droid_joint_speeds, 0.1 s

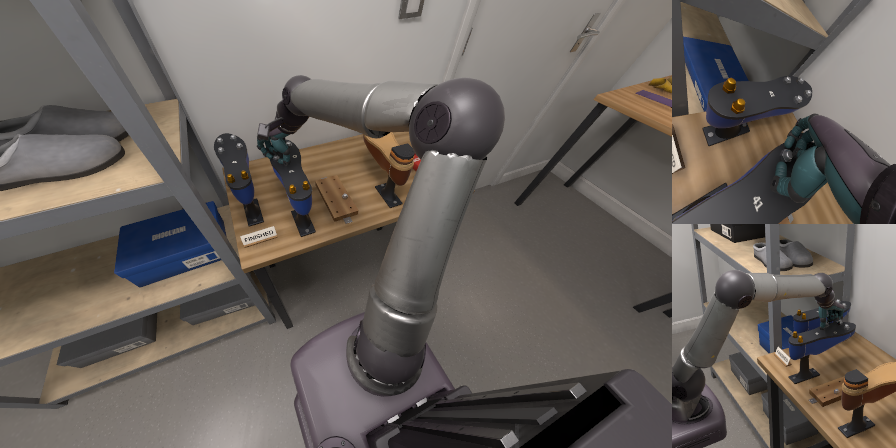R joints 39 30 51 86 -8 42 -28, 609 45 166, -1 -2 -100, 84 55 -2, 13, tips 17 27 107, 18 66 108, 7 43 73, -9 40 64, -22 40 57. Torso joints 508. Base. Camera 10 123 626, 56 -25 -79, -40 -91 0

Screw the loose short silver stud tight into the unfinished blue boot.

[0.03, 0.18, 0.12, -0.16, 0.04, 0.27, -0.44, 0.94, 0.000, 0.000, 0.000, 0.000, 0.000, 0.000, 0.000, 0.000, 0.000, 0.000, 0.000, 0.000, 0.000, 0.000, 0.000, 0.000, 0.000, 0.000, 0.00]
